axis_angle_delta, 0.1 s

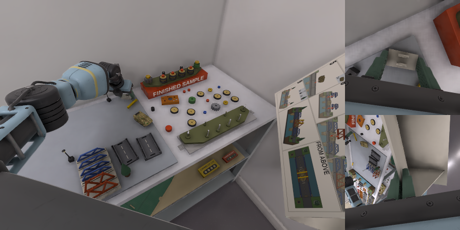R 479 -365 1256, 5 51 -86, -7 -86 -51, 3. L 707 421 874, 41 3 -91, 11 -99 2, 55. Base. Head 15 46. Camera 138 21 1404, 67 18 -72, 26 -97 0

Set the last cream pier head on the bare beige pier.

right position: 0.0 0.0 0.1; rotation: 0.98 -0.22 -0.01 0.2; gripper: 0.3
left position: 0.0 0.0 0.5; gripper: 5.0
base: 0.0 0.0 0.0
